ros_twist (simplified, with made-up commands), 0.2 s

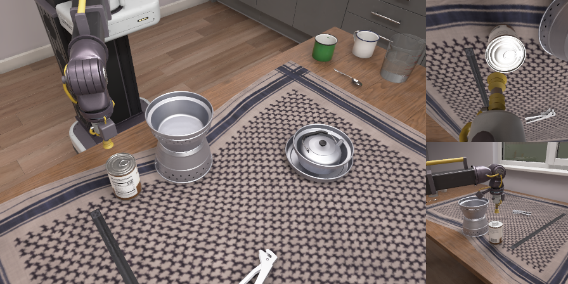R 708 -319 180, 0 0 -100, 0 100 0, 40. Camera 1305 -492 774, -54 45 -71, 64 77 0

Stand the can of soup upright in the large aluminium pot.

twist: {linear: {x: 0.010, y: 0.000, z: -0.091}, angular: {x: 0.00, y: 0.00, z: 0.00}}
gripper: {position: 0.040}
